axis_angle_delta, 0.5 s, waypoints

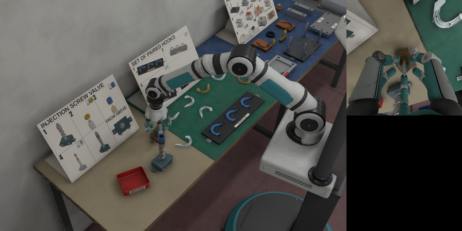R 675 155 66, 0 0 -100, -99 11 0, 43, tips 0 -30 146, 28 -9 147, 17 23 146, -17 24 146, -28 -9 146. Base. Camera -34 1264 1512, 34 -61 -72, -87 -49 0

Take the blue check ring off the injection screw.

position: -2.8 3.5 12.2; rotation: 0.30 -0.95 0.01 22.8; gripper: 4.4; thumb: 0.0 0.0 0.0; index: 0.0 0.0 0.0; middle: 0.1 0.1 -0.1; ring: -0.1 0.1 -0.1; little: -0.1 -0.1 -0.1
base: 0.0 0.0 0.0
